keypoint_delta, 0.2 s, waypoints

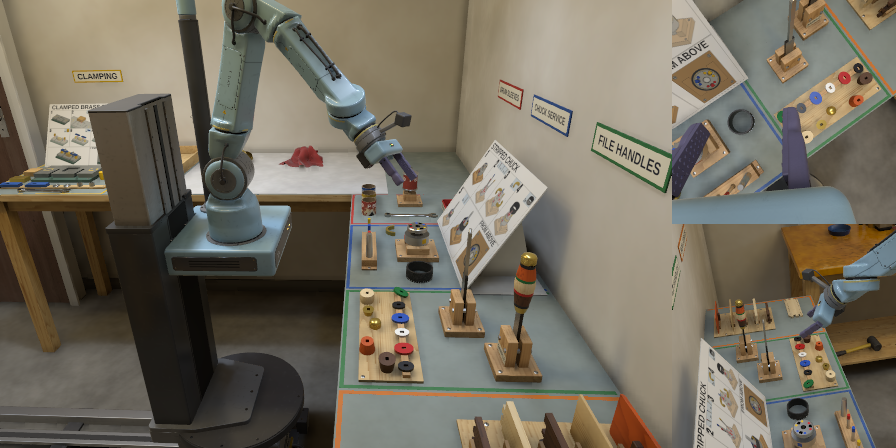R 124 305 911, 55 71 -44, -48 -16 -86, 72. Base. Camera 592, -1 41 91, 100 2 0

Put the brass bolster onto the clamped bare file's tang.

R499558451501499502501499501
